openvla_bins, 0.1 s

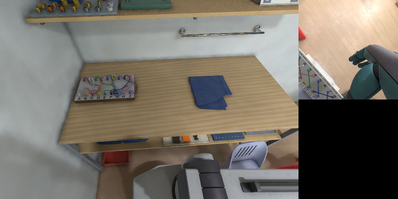R 849 428 609, -12 27 95, 32 92 -22, 93, tips 15 -10 122, 21 103 119, 4 105 123, -12 106 119, -28 102 98. Base. Head -5 53. Camera 1606, 0 -60 -80

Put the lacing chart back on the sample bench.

127 128 127 128 128 128 255 128 128 128 128 128 128 128 128 128 128 128 128 128 128 128 128 128 128 128 128
